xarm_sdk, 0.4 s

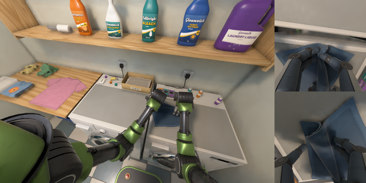R 619 -157 29, 0 0 -100, -99 14 0, 72, tips 0 -45 146, 12 44 147, -12 44 147. L 584 6 35, 0 0 -100, 100 4 0, 0, tips 0 6 141, 12 -9 144, -12 -9 144. Base. Camera 111 21 706, 66 19 -73, 27 -96 0
right.set_servo_cartesian([619.1, -157.2, 28.9, -179.9, -0.1, -98.0])
right.set_gripper_position(487)
right.move_thumb(0.0, -45.3, 145.6)
right.move_index(11.5, 44.1, 146.7)
right.move_middle(-11.5, 44.1, 146.8)
left.set_servo_cartesian([583.6, 6.1, 34.9, 179.9, -0.1, 92.2])
left.set_gripper_position(0)
left.move_thumb(0.0, 6.2, 140.9)
left.move_index(11.5, -8.8, 143.7)
left.move_middle(-11.5, -8.7, 143.9)
base.move(0.0, 0.0, 0.0)

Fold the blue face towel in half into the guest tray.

right.set_servo_cartesian([616.8, -158.0, 24.1, -179.9, -0.1, -98.0])
right.set_gripper_position(422)
right.move_thumb(0.0, -37.9, 145.6)
right.move_index(11.5, 38.5, 146.7)
right.move_middle(-11.5, 38.9, 146.8)
left.move_thumb(0.0, -15.7, 127.0)
left.move_index(11.5, 10.1, 133.9)
left.move_middle(-11.5, 10.9, 134.0)
